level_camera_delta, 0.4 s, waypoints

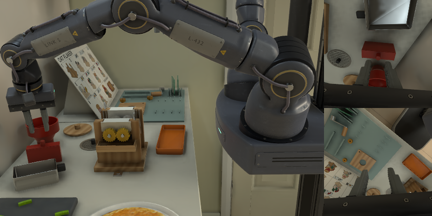R -8 146 1214, -3 100 0, 62 2 -78, 39. L -348 346 831, -6 97 25, -97 1 -25, 27. Base. Camera 1304, -1 34 94, 100 4 0

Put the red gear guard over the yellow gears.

R515513542501504496500 L498516506500500501500 B500500500
